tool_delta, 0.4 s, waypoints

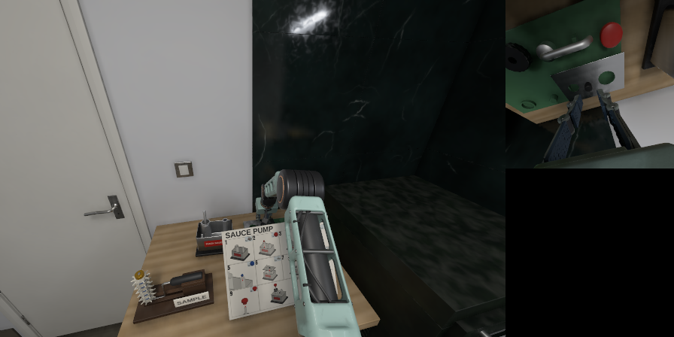R 55 663 789, -6 88 46, -99 0 -14, 36. Base. Camera 754, 0 43 90, 100 0 0

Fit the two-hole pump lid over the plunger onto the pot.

R518501535500500500500 B500500500
